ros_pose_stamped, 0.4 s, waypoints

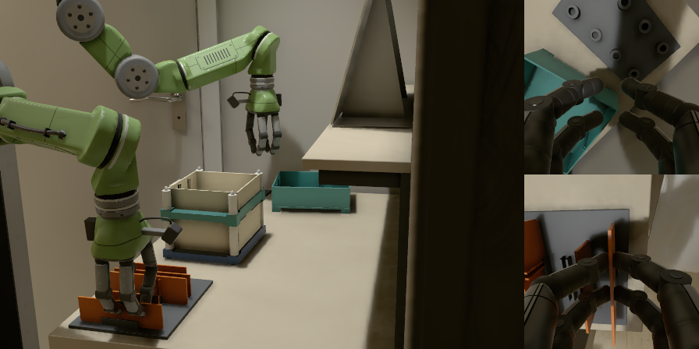R 409 -296 42, 0 10 -100, -3 -99 -10, 0, tips 18 -6 145, 18 7 146, -18 7 146, -18 -6 146. L 443 410 129, 0 0 -100, -60 80 0, 15, tips 19 16 147, 18 -15 146, -18 -15 146, -18 15 146. Base. Camera 795 -1053 447, -23 94 -25, 97 23 -2
right_pose: {position: {x: 0.4088, y: -0.2957, z: 0.0421}, orientation: {x: -0.999, y: 0.015, z: -0.001, w: 0.050}}
right_gripper: {position: 0.0000}
right_thumb: {thumb_x: 0.0184, thumb_y: -0.0058, thumb_z: 0.1453}
right_index: {index_x: 0.0184, index_y: 0.0066, index_z: 0.1457}
right_middle: {middle_x: -0.0184, middle_y: 0.0068, middle_z: 0.1456}
right_ring: {ring_x: -0.0184, ring_y: -0.0056, ring_z: 0.1461}
left_pose: {position: {x: 0.4426, y: 0.4096, z: 0.1285}, orientation: {x: 0.317, y: -0.948, z: 0.001, w: 0.001}}
left_gripper: {position: 0.0149}
left_thumb: {thumb_x: 0.0186, thumb_y: 0.0158, thumb_z: 0.1467}
left_index: {index_x: 0.0184, index_y: -0.0151, index_z: 0.1462}
left_middle: {middle_x: -0.0184, middle_y: -0.0153, middle_z: 0.1464}
left_ring: {ring_x: -0.0184, ring_y: 0.0154, ring_z: 0.1463}
base: {forward: 0.0000, left: 0.0000, turn_left: 0.000}

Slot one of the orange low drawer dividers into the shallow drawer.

right_pose: {position: {x: 0.4200, y: -0.2834, z: 0.0916}, orientation: {x: -0.999, y: 0.015, z: -0.001, w: 0.050}}
right_thumb: {thumb_x: 0.0184, thumb_y: 0.0182, thumb_z: 0.1301}
right_index: {index_x: 0.0184, index_y: -0.0297, index_z: 0.1203}
right_middle: {middle_x: -0.0184, middle_y: -0.0285, middle_z: 0.1213}
right_ring: {ring_x: -0.0184, ring_y: 0.0305, ring_z: 0.1198}
left_pose: {position: {x: 0.4425, y: 0.4097, z: 0.1285}, orientation: {x: 0.317, y: -0.948, z: 0.001, w: 0.002}}
left_gripper: {position: 0.0151}
left_thumb: {thumb_x: 0.0185, thumb_y: 0.0159, thumb_z: 0.1462}
left_index: {index_x: 0.0184, index_y: -0.0147, index_z: 0.1464}
left_middle: {middle_x: -0.0184, middle_y: -0.0156, middle_z: 0.1465}
left_ring: {ring_x: -0.0184, ring_y: 0.0157, ring_z: 0.1464}
